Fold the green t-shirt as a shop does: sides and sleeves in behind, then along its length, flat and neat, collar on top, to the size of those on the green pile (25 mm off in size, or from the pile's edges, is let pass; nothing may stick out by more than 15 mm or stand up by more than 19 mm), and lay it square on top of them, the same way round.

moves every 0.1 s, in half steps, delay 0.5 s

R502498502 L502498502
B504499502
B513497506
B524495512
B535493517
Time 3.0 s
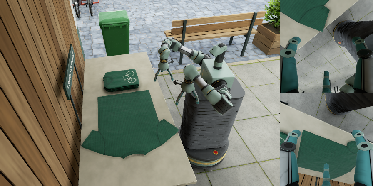C541 R539763602500600500505500400142t500418647i571541647m429541647e559720668 L572751519500600500495500600142t500582647i571459647m429459647e614718470

B543491520
B547491522
B546491522
R510494501 B542492520
B534493517
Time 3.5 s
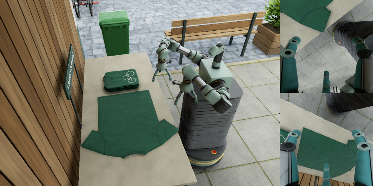C541 R533762600500600500508500400142t500418647i571541647m429541647e552720667 L568751518500600500492500600142t500582647i571459647m429459647e611718470

B524495512
B512497506
hold
hold
hold
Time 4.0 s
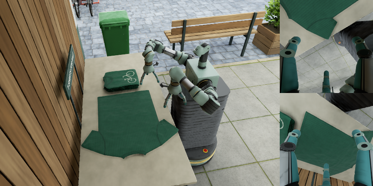C541 R507763594501600500515500401142t500418647i571541647m429541647e523720662 L549751515501600500485500599142t500582647i571459647m429459647e597718470

hold
hold
hold
hold
hold
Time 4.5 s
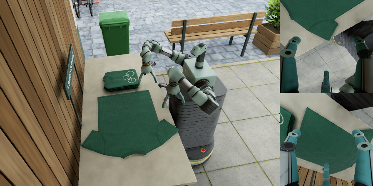C541 R505762593500600500517500401142t500418647i571541647m429541647e515720660 L547751514500600500483500599142t500582647i571459647m429459647e594718470

hold
hold
hold
R501500506500502500500t500501500i499499500m501499500 L502500502500504500500t500499500i499501500m501501500
R503502510500504500500t500504501i495497502m505497502 L504504502500510500500t500496501i494503502m506503502
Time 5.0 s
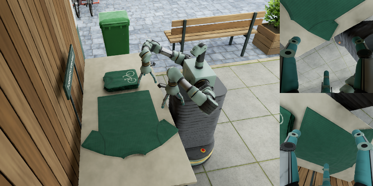C541 R503763593500600500517500401142t500418647i571541647m429541647e515720660 L546751514500600500483500599142t500582647i571459647m429459647e594718470

R502502516500506500500t500503500i498499500m502499500 L506506503500516500500t500497500i497502500m503501500
R502504518500506500500t500507502i491495503m509495503 L506508503500518500500t500493502i491505503m509505503
R502504520500508500500t500501499i499500499m500500499 L506510503500520500500t500498499i500500499m500501499
R502506520500508500500t500504501i495497502m505497502 L506510503500522500500t500495501i493504502m507504502
R502506520500510500500t500513502i483490503m517490503 L506512503500524500500t500486503i481511503m519511503
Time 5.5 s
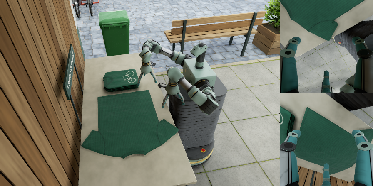C541 R504763593500600500516500401142t500419647i570540647m430540647e515720660 L546751514500600500484500599142t500581647i570460647m430460647e594718470

R502506522500510500500t500503499i499500498m501500498 L506512503500524500500t500497499i499500498m501500498
R501506524500510500500t500500498i503502497m497502497 L506514503500526500500t500500498i503498497m497498497
R503508527500510500500t500498497i506503496m494504496 L508514503500528500500t500502498i504498498m496498498
R503508527500512500500t500502499i500500498m500500498 L508516503500530500500t500488501i485509501m515509501
R501510528500512500500t500505500i497498499m503498499 L508516503500530500500t500495499i498501499m502501499
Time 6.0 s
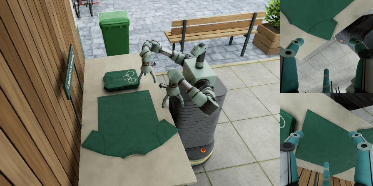C541 R504764596500600500512500401132t500425648i563537649m436537649e515721663 L547753514500600500497500600129t500574648i562464649m438464649e594719469

R501510528500512500500t500505500i496498500m504498500 L506516501500532502500t500498499i500500498m500500498
R501510530500512500500t500507501i492496502m507496502 L508516501500532502500t500496499i499501499m501501499
R503508530500514500500t500516501i480489502m520489502 L508518501500534500500t500501500i500500499m500500499
R503510530500514500500t500503500i496498500m504498500 L508518503498534500500t500498500i496503500m504503500
R503510530500514500500i500499499m500500499 L508518503498534500500t500488500i483510499m517510499
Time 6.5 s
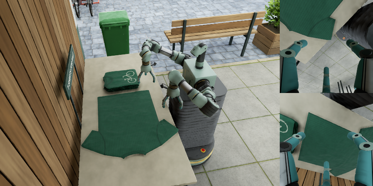C541 R504766600500600500504500400123t500431646i560535647m440535647e515723667 L548757514501600501515499599107t500564648i552470649m448470649e595721468

R502510532500514500500t500499499i502500498m499500498 L508518503500536500500t500495500i496502500m504502500
R502510532500514500500t500499500i495497499m505497499 L508520503500536500500t500497500i499500500m501500500
R500510532500514500500t500511500i482490498m518489498 L508520501500536500500t500501500i502499500m498499500
R502512532500514500500t500506500i497498500m503498500 L508520501500536500500t500499500
R500512532500514500500i498499500m502499500 L508520501500536500500t500496500i496502500m504502500
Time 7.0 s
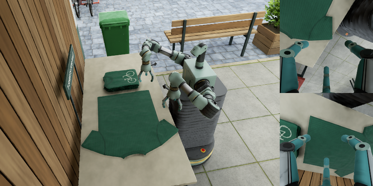C541 R504768606500600500495500400096t500442647i547528648m452528648e515725673 L549761514500600500537500593104t500562647i551470647m448471647e596723467

R502510532500514502500t500501500 L508520503500536500500t500495500i496502500m504502500
R502510532500514502500t500505500i498499500m503498500 L508520503500536500500t500492500i496502500m504502500
R502510532500514500500m503498500 L508520503500536500500t500496500i496502500m504502500
R502510532500514500500t500505500i496498500m504497500 L508520503500536500500t500496500i496503500m504502500
R500510532500514500500t500505500i496498500m504498500 L508518501500536500500t500495500i496503500m504502500
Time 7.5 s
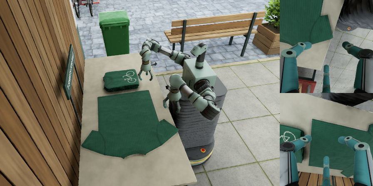C541 R504771612500600500486500401081t500447647i540523646m460523646e515727678 L550765514500600500559500581091t500556647i546474647m454474647e596726465

R501510530500512500500t500505500i496498500m504498500 L508518501500534500500t500491500i496503500m504503500
R501510530500512500500t500505500i496498500m504498500 L508516501500534500500t500495500i495502500m504503500
R503510528500512500500t500505500i496497500m504498500 L508516503500532502500t500494500i495502500m505503500
R501508528500512500500t500505500i496497500m504497500 L508516503500530502500t500494500i495502500m505503500
R501508526498512500500t500505500i496497500m504497500 L508516501500530500500i495503500m505503500
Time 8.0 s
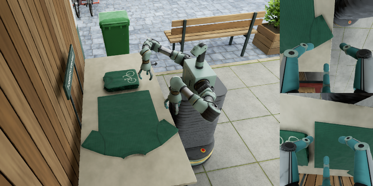C541 R504773618500600500476500403075t500453647i539522647m461522647e516730684 L551769514500600500577500564077t500548647i540477647m460477647e597728464

R501508524500512500500t500505500i495498500m504497500 L506516501500528500500t500495500i495503500m505503500
R501508524500512500500t500505500i495498500m505498500 L506514501500528500500t500492498i491506497m509505497
R502506522500510500500t500505500i496498500m504498500 L506514503500526500500t500483494i480512492m520511492
R502506522500508500500t500505499i495497499m506497499 L506512503500524500500t500498500i498501500m502501500
R502506520500508500500t500514496i484490494m516491494 L506510503498522500500t500496499i495503499m506503499
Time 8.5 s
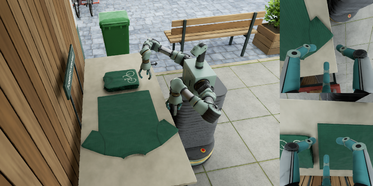C541 R503776623500600500468500405061t500460647i533519647m467519647e517732690 L552773514500600500589500546060t500538647i533480647m466481647e598730463

R502506518500508500500t500503500i498499500m501499500 L506510501500520500500t500504503i505497504m495497504
R502506516500508500500t500506499i493496498m507496498 L506508501500520500500t500499500i498501500m502501500
R502504516t500497502i505503503m495503503 L504508500500516500500t500502502i503498502m497498502
R503502512500504500500 L504504502500512500500t500501501
hold
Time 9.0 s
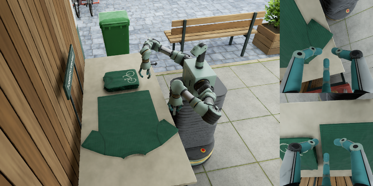C541 R503777627500600500462500408045t500468646i526515646m474515646e519734694 L553777514500600500596500529033t500526645i521488644m479488644e599732462

hold
hold
L502498500
hold
hold
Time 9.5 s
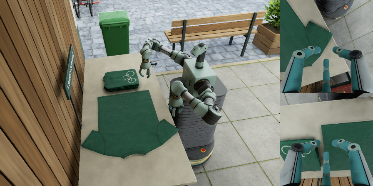C541 R503779630500600500458500409038t500473646i523513646m477513646e520735696 L554778513500600500598500518038t500528647i523486646m477486646e599733462

hold
R502496502 L504496502
R504494502
hold
hold
L502496502
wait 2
R502514502 L502512502
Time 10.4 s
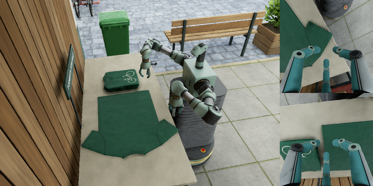C541 R503778630500600500458500409040t500472647i524514647m476514647e520735697 L554778513500600500599500517039t500528647i524486646m476486646e599733462

R504530502 L502530500500502502500
R506550503 L502548498
R506562503500498500500 L502560498500504500500e501526492
R508572503 L502572498e501528492
R508580503500496500500 L502580498500504500500
R508586503 L502586498500504500500
R508590501500496500500 L502588496500504502500
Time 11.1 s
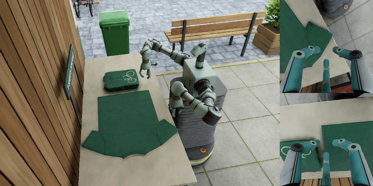C541 R504781630500600500458500409040t500472647i524514647m476514647e520736697 L554781514500600500599500517039t500528647i524486646m476486646e599734462

R508590501 L502590496500504502500
R510590501498496502500 L502588496500504500500
R510584503 L504584498500504500500
R508578503 L502576498500504500500
R506566503500498500500 L502566498500504502500
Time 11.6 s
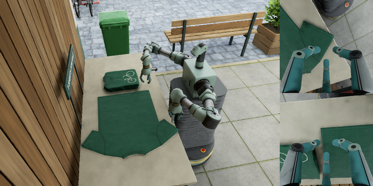C541 R505796631500600500459500409040t500472647i524514647m476514647e518746699 L554796513500600500599500514039t500528647i524486646m476486646e600740460

R506556503 L502554498
R506536503500498500500 L504536498500502500500
hold
L502506502
R502500502
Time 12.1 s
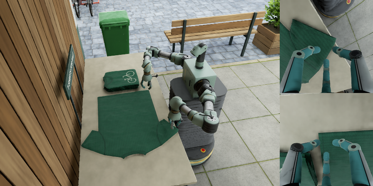C541 R506813631500600500461500408040t500472647i524514647m476514647e518757700 L554813512500600500599500512039t500528647i524486646m476486646e599748459

hold
hold
R502506500 L502504502
R502512502 L502512504
R502520502 L501520508
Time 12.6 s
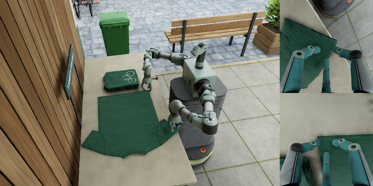C541 R506819631500600500462500408040t500472647i524514647m476514647e518762700 L554819512500600500599500510039t500528647i524486646m476486646e599751458

R502524502 L501524510
R500524502 L501522508
R502522502 L501522506
R502518502 L500516504
R502514502 L502514502
R502510502 L500508502
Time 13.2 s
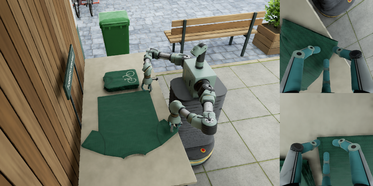C541 R506822631500600500462500408040t500472647i524514647m476514647e518763700 L554822512500600500599500510039t500528647i524486646m476486646e598752459

L502506502
R502502500
hold
hold
hold
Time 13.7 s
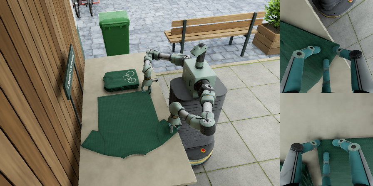C541 R506826631500600500462500407040t500472647i524514647m476514647e518766700 L554826513500600500599500510039t500528647i524486646m476486646e596753459

R502500502 L502500500
R502502502
R502504502 L502502500
L502502502
R502504500 Lm499500500
Rm499501500
L500502500i501500500
hold
Rm499501501
Li501500501m499500501
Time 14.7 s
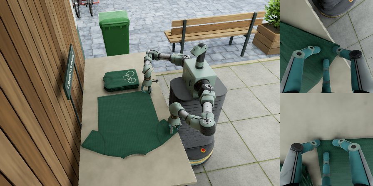C541 R506827631500600500462499407040t500472647i524514647m476514646e518767700 L554827513500600500599500510039t500528647i524486646m476486646e596754459

Rt500502500i499500500m501500501
R500504502t500506498i493496497m506497498 Lt500494498i494504498m506504498
Rt500511496i486492494m513493495 Lt500488496i486508495m513508495
Rt500513495i483490493m516491493 Lt500486495i483509493m517509493
Rt500511496i486492494m514492494 Lt500488496i486508493m514508493
R502498502i493496498m508495497 Lt500494499i494503498m506503498
R500496500t500501501i499500501m501499501 L502496502t500499501i499500501m500500501
Rt500498502i504502503m497502503 Lt500503502i503498503m497498503
R498496500t500497503i504503503m496502503 L500498502t500506503i507496504m493496504
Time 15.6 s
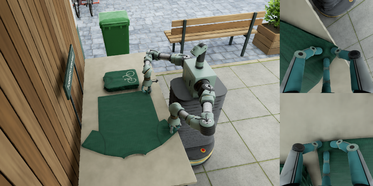C541 R506828631500600500462500407022t500480644i515509643m483510643e518767700 L554828513500600500599500510022t500520644i516491644m484491644e596754459

R498498500t500497502i505503503m495503503 L498498500t500508504i509495505m491495505
Rt500495503i507504504m494504504
Rt500494503i508505504m493504504 Lt500505502i505497502
Rt500494503i507504503m493504503 Lt500505502i505498502m496498502
R500500502t500494502i506504502m493504502 Li505498502m496498502
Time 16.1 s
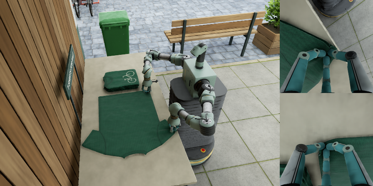C541 R506828631500600500462500408007t500486643i508505641m491505642e518767700 L554828513500600500599500510009t500514643i510494642m490494642e596754459

Rt500496502i504502502m495502502 Lt500499500i499501500m501500500
R500502502m496502502 Lt500495499i494503498m505503498
Rt500501500i499499500m501499500 Lt500492497i490506496m510505496
Rt500505498i494496498m506496498 L500500502i492504496m508504496
R500504502t500511496i488493494m512493494 Lt500492497i491505496m509505496
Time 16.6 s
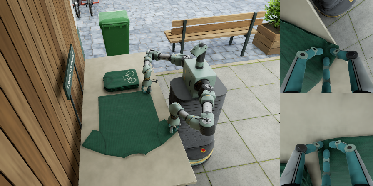C541 R505827631500600500462500408020t500482646i516509645m485509645e518767700 L553827513500600500599500510022t500520646i517490646m483491646e596754459

R500502502t500514493i483490490m517490490 Lt500496499i495503498m504503498
Rt500510495i487493493m512493493 Lt500499500i498501500m501501500
R500498500t500504499i496498499m504497499 Lt500501501i500500501m500500501
Rt500504499i496498499m505497498 Lt500499500i499501500m501500500
Rt500505498 L500498500
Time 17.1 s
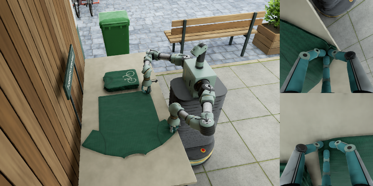C541 R505827631500600500462500408016t500483645i514508645m486508645e518767700 L553828513500600500599500510006t500513644i509495643m491495642e595754459

R500498502t500509496i491495494m510494494 Lt500495498i494503497m506503497
R498498502i491495495m509494495 Lt500493497i491505495m509505496
Rt500514492i485491489m516490489 L500498502t500488494i484509490m515509491
R498498500t500515492i484491489m517489488 L500498502t500485492i481511487m518510487
R498498500t500520488i479488483m522486482 Lt500480488i476514481m524514481
R498498500t500521487i478487482m523486481 L500498500t500479487i475514479m524514480
Rm523485481 L500498500i475514480
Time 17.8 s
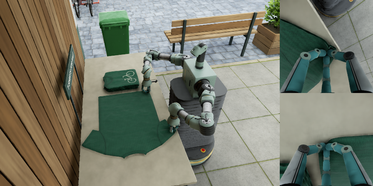C541 R505828631500600500462500407000t500490644i505503642m494504642e518767700 L553827513500600500599500510004t500511644i508496643m492495643e595754459

Rt500520487i479487482 Lt500481488i476514481m523514481
Rt500519488i480488483m522486482
Rt500521487i478487481m523485480 Lt500480487i475515479m525515480
R500498502t500521486 Lt500479486i474515478m525515479
R498498502i477486480m524484479 L500498502
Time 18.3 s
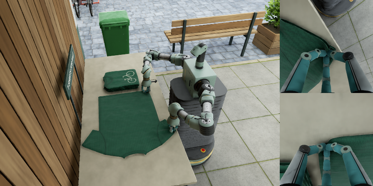C541 R504828631500600500462500407000t500491644i505503642m494505642e518767700 L553827513500600500599500510001t500509644i507496643m493496643e595754459

Lm525515478
R498498500
L500498500
hold
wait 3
R502496502 L502488502e498488500
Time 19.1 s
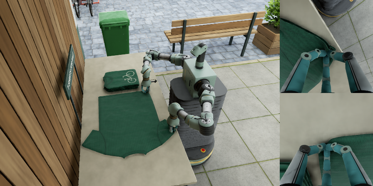C541 R503827631500600500462500408000t500491644i504503642m495505643e518767700 L552827513500600500599500510001t500509644i507496644m493495643e595754459

R502492502 L500476502
R502486502 L498464502500498500500
R500482502 L496456500500496500500
R498480500 L494448499
R496478500 L490444499500496502500
R496478500 L486442498500496502500
R494478499 L482442498498496500500
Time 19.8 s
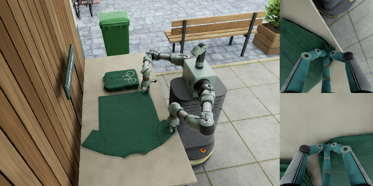C541 R503827630500600500462500407000t500491644i504503642m495505643e517766699 L552826513500600500599500510001t500509644i507496644m493495643e595753459

R494478501 L476444497498494500500
R492478499 L472444497
R490478499 L468446496500494502500
R488480499 L466448496
R486480498 L462450496500496502500
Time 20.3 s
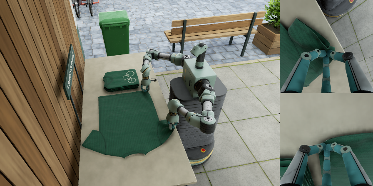C541 R503824630500600500462500407000t500491644i504503642m495505643e517764699 L550817512499600500599500513001t500509644i507496644m493495643e596749459

R486482498 L462454496500496502500
L470464497
hold
hold
R502496502
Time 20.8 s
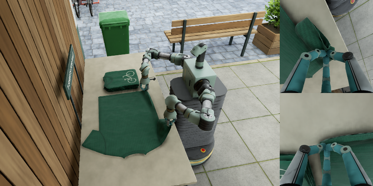C541 R501820630500600500462500407000t500491644i504503642m495505643e517762699 L544807511499600500599501516001t500509644i507496644m493495643e593744461

hold
hold
R496494502 L488488499500498500500
R492490499 L474478495
R486486498 L460468494500496502500
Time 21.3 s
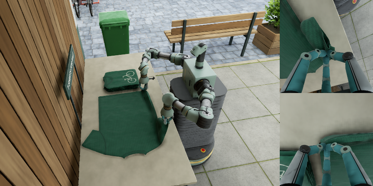C541 R499818630500600500462500407000t500491644i504503642m495505643e516761698 L539801511498600500598502518001t500509644i507496644m493495643e591741462

R482486498 L451464492500496502500
R480486498 L445464492500494504500
R480486498 L443466492
R480486498 L439468491498494504500
R478488498 L437470491
R478490498 L435474491500494504500
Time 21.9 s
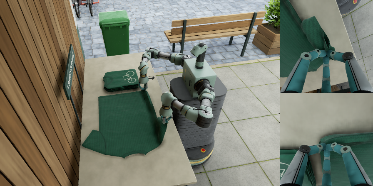C541 R497817629500600500462500407000t500491644i504503642m495505643e516760697 L536799510498600500598502519001t500509644i507496644m493495643e589739463

R476490497 L435478491e459480526
R476492497 L435484489500494504500
R476492497 L433486488
R476494497 L431490488500496504500
R476496495 L431492490499496506500
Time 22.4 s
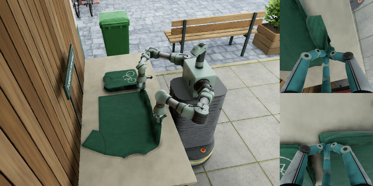C541 R493815629500600500462500407000t500491644i504503642m495505643e515758696 L524792508497600499597504523001t500509644i507495644m493495643e582735466

R476496495 L431498490499494506500
R476498495 L433500490
R478498498 L433504488499494506500
R478500498 L435506489
R478500498 L435510489499496506500
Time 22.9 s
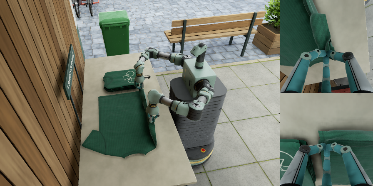C541 R488814628500600500462500407000t500491644i504503642m495505643e514757694 L510790506495600499597505525001t500509644i507495644m493495643e575732471

R478502498 L435514489499496506500
R478504496 L437518491499494506500
R478506498 L439522491497494506500
R480506498 L443524492497494506500
R480508498 L445528492499496506500
